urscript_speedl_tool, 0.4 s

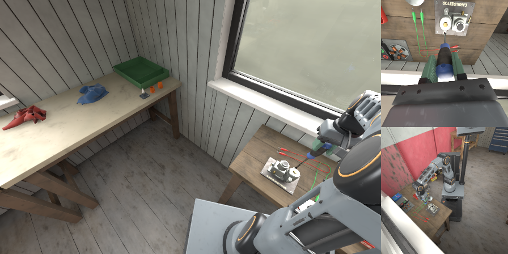R 476 433 280, 2 100 0, -88 1 47, 31. Base. Head 12 49. Camera 1476, 0 75 66, 100 0 0

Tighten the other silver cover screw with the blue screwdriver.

speedl(in_tool([-0.005, 0.009, 0.000, 0.00, 0.01, 2.24]), a=5)
rq_move(196)
set_base([0.000, 0.000, 0.000])
set_head([0.00, 0.00])
